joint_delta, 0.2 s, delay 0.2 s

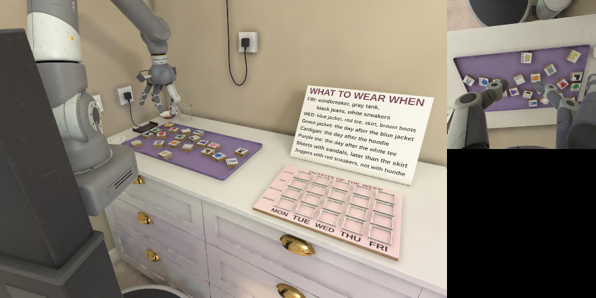R joints -23 14 -25 116 -9 60 -86, 517 5 213, 0 0 -100, 44 90 0, 51, tips 0 -38 176, 30 125 157, 0 36 178, -30 125 157. Torso joints 755. Base. Camera -382 -500 533, 85 26 -45, 27 -96 -4

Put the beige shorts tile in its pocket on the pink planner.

R499494500495492512500500t500500500i500499500m500500500r500499500 T478 B500500500
